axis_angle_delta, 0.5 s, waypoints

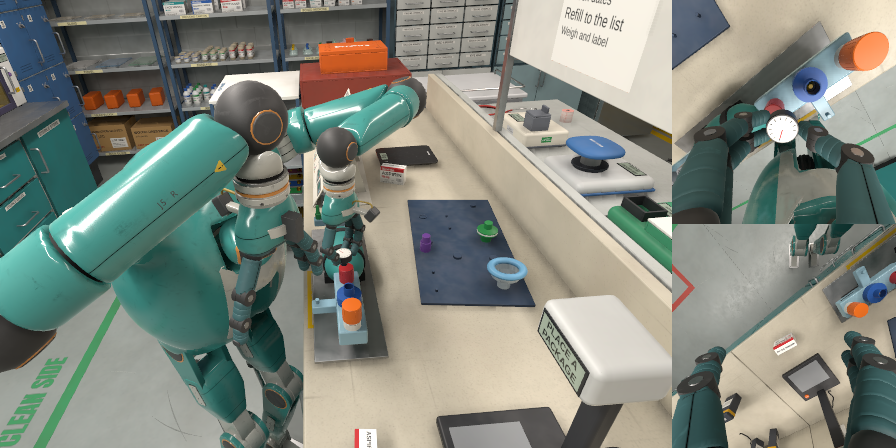R 384 -214 325, 0 0 -100, 0 100 0, 126, tips 0 -75 146, 12 74 147, -12 74 147. L 304 77 170, 0 1 -100, -9 -100 -1, 27, tips 0 22 145, 12 -22 146, -12 -22 146. Base. Camera 671 -517 694, -45 71 -54, 86 51 -5

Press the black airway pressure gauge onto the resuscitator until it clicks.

right position: 0.0 0.0 0.0; rotation: 0.89 -0.43 0.12 0.1
left position: -1.9 -7.6 -1.7; rotation: 0.03 0.08 1.00 1.1; gripper: 1.2; thumb: 0.0 -1.5 -0.5; index: 0.0 1.2 -0.3; middle: 0.0 1.2 -0.4
